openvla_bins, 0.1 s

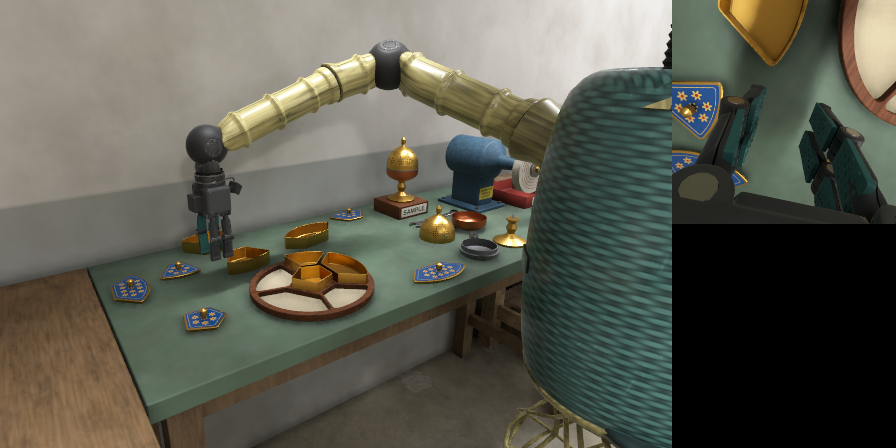R -272 53 1049, -1 95 32, 64 25 -73, 45. Base. Camera 499, -1 -94 -34

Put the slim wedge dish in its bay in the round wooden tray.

127 129 127 128 128 128 102 128 128 121
